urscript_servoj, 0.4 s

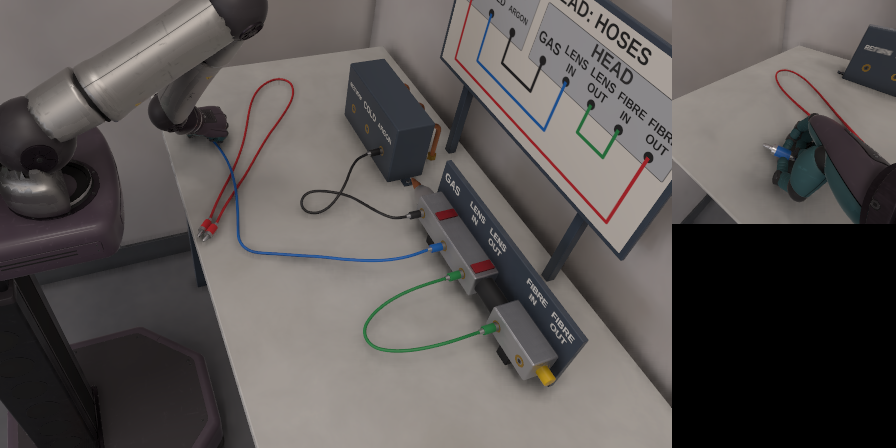R joints -6 64 38 125 13 -47 -5, 357 336 -4, -11 46 -88, 97 24 0, 3, tips 18 33 106, 18 58 107, 6 43 71, -10 40 63, -21 39 57. Torso joints 745. Base. Camera 190 -749 874, 31 60 -74, 93 -36 9
servoj([-0.1106, 1.1194, 0.6547, 2.1851, 0.2293, -0.8205, -0.0834])
rq_move(248)
set_thumb([0.018, 0.033, 0.106])
set_index([0.018, 0.058, 0.107])
set_middle([0.006, 0.043, 0.071])
set_ring([-0.010, 0.040, 0.063])
set_little([-0.021, 0.039, 0.057])
set_torso([0.745])
set_base([0.000, 0.000, 0.0000])

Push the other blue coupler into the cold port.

servoj([-0.1088, 1.0897, 0.6649, 2.1972, 0.2488, -0.8077, -0.0837])
rq_move(255)
set_thumb([0.018, 0.040, 0.103])
set_index([0.019, 0.050, 0.104])
set_middle([0.006, 0.043, 0.066])
set_ring([-0.010, 0.040, 0.059])
set_little([-0.021, 0.040, 0.054])
set_base([0.000, 0.000, 0.0001])
